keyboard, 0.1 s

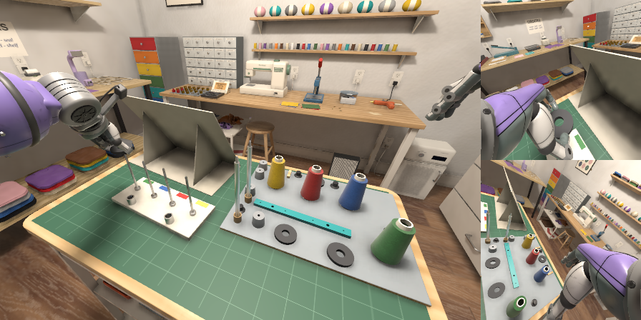R 357 113 272, 0 100 0, -19 0 98, 96, tips 15 -12 123, 21 106 124, 4 106 125, -13 107 122. L -331 266 475, 23 92 32, 81 0 -59, 32, tips 16 -15 109, 15 -79 110, 7 -45 63, -10 -44 56. Base. Camera 430, 0 54 84, 100 0 0

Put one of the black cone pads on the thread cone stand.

L> d1 f6 x15
